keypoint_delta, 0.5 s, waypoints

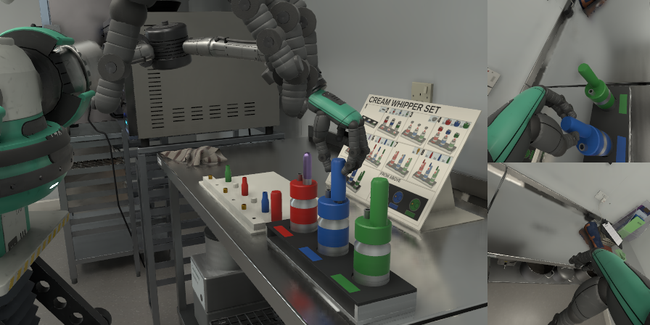R -29 28 287, -1 100 0, 99 1 -13, 96, tips 15 -12 123, 21 106 124, 4 106 125, -13 107 122, -28 104 102. L 163 217 805, 1 100 0, -86 1 50, 19, tips 14 -29 124, 23 -62 125, 7 -63 125, -10 -43 56, -22 -42 51. Base. Camera 426, -1 25 97, 100 3 0

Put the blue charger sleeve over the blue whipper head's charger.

R502500499499499501500500503 L502506502528501504464501496t504476491i498513496m499511496r500500500l501501501 B500500500
